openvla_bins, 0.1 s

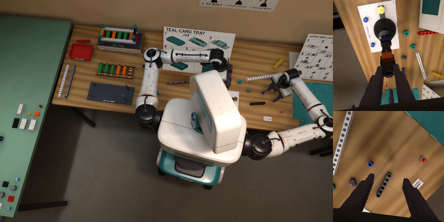R 624 -95 1479, 5 31 95, 38 88 -30, 64. L 337 -162 1356, 43 32 84, 15 -95 29, 23. Base. Camera 1524, -4 -30 -95

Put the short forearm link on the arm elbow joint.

128 128 128 128 128 128 127 127 128 130 128 129 128 23 128 128 128
